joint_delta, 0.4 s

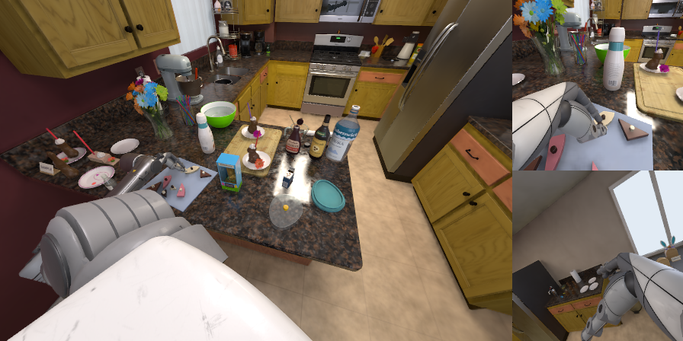R joints 15 100 47 132 -112 100 -52, 442 -393 668, 89 20 -42, 27 -95 13, 104, tips 9 -10 133, 25 112 135, 7 113 135, -11 113 131. L joints -33 41 38 101 57 -46 41, 303 757 91, 48 -28 -83, -50 -87 0, 0, tips 17 -39 135, 17 -63 135, 7 -48 75, -11 -44 66. Torso joints 915. Base. Head 43 45. Camera 110 57 701, 51 48 -71, 69 -73 0

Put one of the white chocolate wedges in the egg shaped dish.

L531534504605425400641500t501493498i501506498m500500500r500500500 B500500500 E500500
